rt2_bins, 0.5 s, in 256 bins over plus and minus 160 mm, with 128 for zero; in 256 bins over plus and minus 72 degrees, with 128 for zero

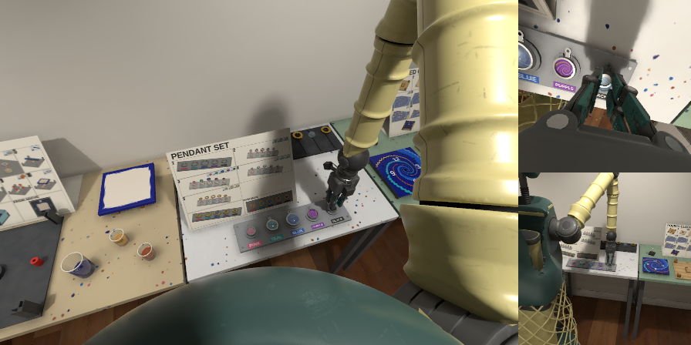R 502 -417 893, -1 0 -100, 2 -100 0, 18. Base. Head -16 51. Camera 123 -22 1639, 60 -17 -78, -28 -96 0

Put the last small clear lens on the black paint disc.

0 126 127 111 128 128 128 228 128 128 128 128 128
